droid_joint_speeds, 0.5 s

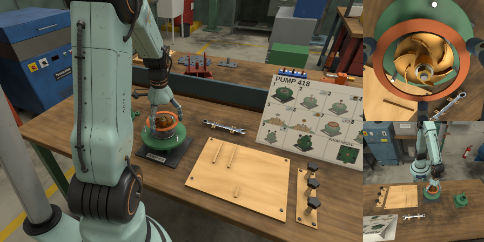R joints -16 8 119 -3 45 17, 371 105 146, 0 0 -100, 100 1 0, 124, tips 0 -73 147, 60 33 148, -61 34 148. Torso joints 273. Base. Camera -199 -261 653, 71 35 -61, 43 -90 -2

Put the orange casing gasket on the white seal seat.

[0.00, 0.18, 0.05, -0.01, -0.23, 0.02, 0.23, 0.000, 0.000, 0.000, 0.000, 0.000, 0.000, 0.000, 0.000, 0.000, 0.000, 0.000, 0.000, 0.000]
